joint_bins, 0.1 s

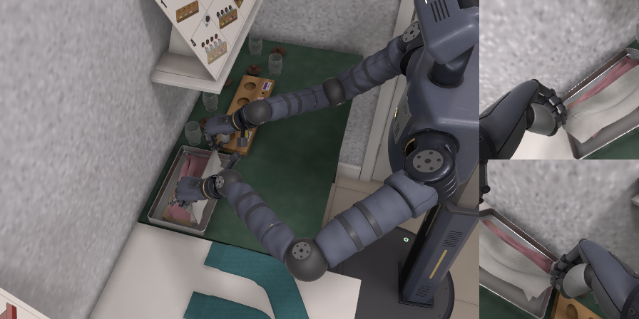R joints 40 7 -44 87 -3 -77 47, 647 -36 124, 22 -1 -98, 98 -5 22, 0, tips 15 33 123, 21 46 124, 4 44 124, -13 47 122, -28 49 109. L joints 70 41 -86 88 34 -45 58, 674 169 120, 21 -4 -98, -96 18 -22, 0, tips 17 -41 122, 21 -57 123, 4 -47 126, -12 -47 121, -27 -89 109. Torso joints 756. Base. Camera 320 950 1372, 15 -60 -79, -98 -18 -5

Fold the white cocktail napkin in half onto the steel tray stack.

128 128 128 128 128 128 128 1 128 128 128 128 128 128 128 128 128 128 128 128 128 128 128 128 127 128 126 128 129 127 0 128 128 128 128 128 128 128 128 128 128 128 128 128 128 128 128 128 128 128
